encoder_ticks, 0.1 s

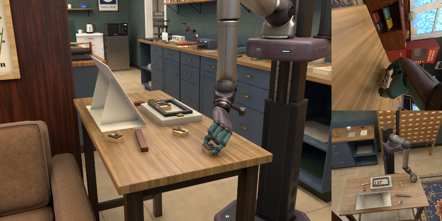R joints 4 75 1 104 -27 -50 -52, 557 29 20, 54 -28 -79, 47 88 0, 36, tips 15 11 124, 15 81 125, 6 43 74, -10 40 66, -22 39 59. Torso joints 900. Base. Camera 1379 609 450, -69 -66 -29, -69 72 -1
2095,2904,2058,3234,1743,1478,1452,36,15,11,124,15,81,125,6,43,74,-10,40,66,-22,39,59,900,0,0,2048

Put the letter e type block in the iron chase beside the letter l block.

2096,2907,2058,3231,1739,1479,1452,30,15,16,124,15,77,125,6,43,74,-10,40,66,-22,39,59,900,0,0,2048
